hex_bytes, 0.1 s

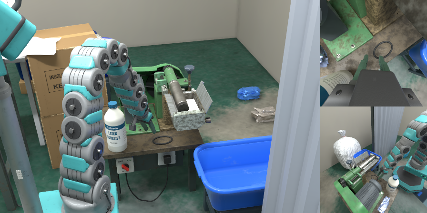R -83 966 1412, 21 89 40, 85 4 -53, 32. Camera 1401, -2 51 86, 100 4 0

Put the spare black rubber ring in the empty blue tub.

7FD7F682481280C7D298F
